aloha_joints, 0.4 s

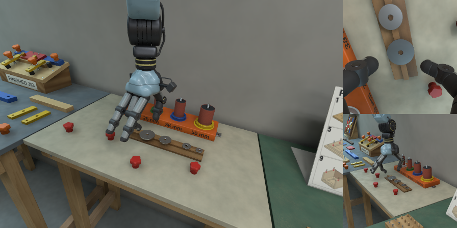R joints 52 38 28 121 -44 33 -139, 531 -280 73, -4 -8 -100, -87 50 0, 63, tips 0 -45 170, 30 124 157, 0 42 172, -30 125 157. Torso joints 571. Camera 49 -370 384, 87 2 -49, 9 -99 12
[0.901, 0.659, 0.497, 2.115, -0.776, 0.570, -2.424, 0.42, 0.000, -0.045, 0.170, 0.030, 0.124, 0.157, 0.000, 0.042, 0.172, -0.030, 0.125, 0.157, 0.571]

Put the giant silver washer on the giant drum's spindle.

[0.888, 0.676, 0.477, 2.119, -0.807, 0.547, -2.419, 0.42, 0.000, -0.045, 0.170, 0.030, 0.124, 0.157, 0.000, 0.043, 0.172, -0.030, 0.125, 0.157, 0.571]
